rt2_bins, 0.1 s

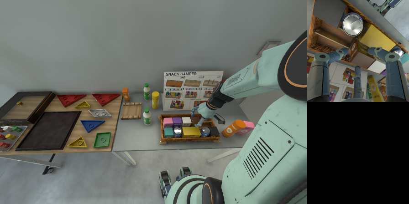R 320 -117 923, 2 12 -99, 7 99 13, 57, tips 0 -37 147, 32 18 147, -32 18 146. Base. Camera 49 200 1490, 62 -9 -78, -14 -99 0

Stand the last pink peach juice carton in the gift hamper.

0 127 125 138 128 128 126 152 128 128 128 128 128 128 128 128 128 128 128 128
